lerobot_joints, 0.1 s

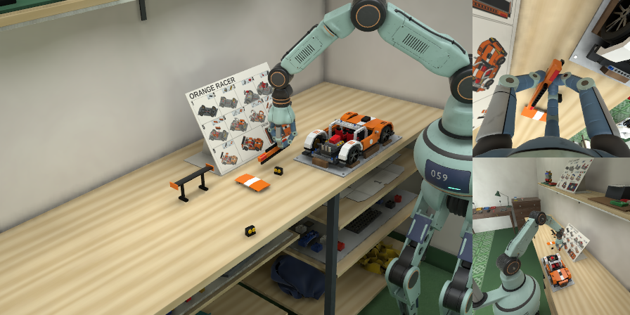R joints 61 46 86 10 44 -151, 247 -510 65, 0 -1 -100, 13 99 -1, 7, tips 0 -18 145, 6 6 143, -4 6 144. Torso joints 261. Base. Camera 1649 601 928, -65 -61 -45, -67 74 -5
{"j1.pos": 61.5, "j2.pos": 45.6, "j3.pos": 86.1, "j4.pos": 10.1, "j5.pos": 44.2, "j6.pos": -150.9, "grip.pos": 5, "thumb_x.pos": 0.0, "thumb_y.pos": -18.1, "thumb_z.pos": 145.2, "index_x.pos": 6.5, "index_y.pos": 5.8, "index_z.pos": 142.9, "middle_x.pos": -3.9, "middle_y.pos": 6.1, "middle_z.pos": 144.2, "t1.pos": 260.7, "forward.pos": 0.0, "left.pos": 0.0, "turn_left.pos": 0.0}

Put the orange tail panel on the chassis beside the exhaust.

{"j1.pos": 60.4, "j2.pos": 41.1, "j3.pos": 94.0, "j4.pos": 9.5, "j5.pos": 40.0, "j6.pos": -135.3, "grip.pos": 12, "thumb_x.pos": 0.0, "thumb_y.pos": 6.4, "thumb_z.pos": 131.5, "index_x.pos": -16.0, "index_y.pos": -9.6, "index_z.pos": 123.8, "middle_x.pos": 20.1, "middle_y.pos": -12.6, "middle_z.pos": 121.4, "t1.pos": 260.7, "forward.pos": 0.1, "left.pos": -0.1, "turn_left.pos": 0.0}
